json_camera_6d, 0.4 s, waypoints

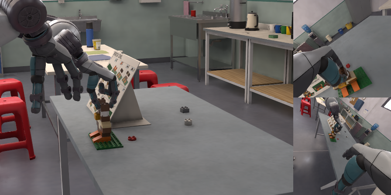R -222 5 1170, 3 97 22, 43 -21 88, 119, tips 21 -14 152, 30 130 154, 6 130 155. L -153 23 1752, 4 97 23, -96 10 -26, 12, tips 21 -36 152, 23 -81 154, 9 -56 79. Base. Camera 554, -2 -98 -22
{"right": {"position": [-0.222, 0.005, 1.170], "rotation": [-0.904, -0.071, 0.421, 0.426, -0.213, 0.879], "gripper": 0.119, "thumb": [0.021, -0.014, 0.152], "index": [0.030, 0.130, 0.154], "middle": [0.006, 0.130, 0.155]}, "left": {"position": [-0.153, 0.023, 1.752], "rotation": [0.277, 0.211, -0.937, -0.960, 0.103, -0.260], "gripper": 0.012, "thumb": [0.021, -0.036, 0.152], "index": [0.023, -0.081, 0.154], "middle": [0.009, -0.056, 0.079]}, "base": [0.000, 0.000, 0.000]}

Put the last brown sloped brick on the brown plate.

{"right": {"position": [-0.220, 0.005, 1.170], "rotation": [-0.905, -0.070, 0.420, 0.425, -0.213, 0.880], "gripper": 0.119, "thumb": [0.021, -0.014, 0.152], "index": [0.030, 0.130, 0.154], "middle": [0.006, 0.130, 0.155]}, "left": {"position": [-0.153, 0.028, 1.753], "rotation": [0.273, 0.215, -0.938, -0.962, 0.093, -0.258], "gripper": 0.000, "thumb": [0.021, -0.040, 0.151], "index": [0.024, -0.078, 0.153], "middle": [0.009, -0.055, 0.079]}, "base": [0.000, -0.001, 0.000]}
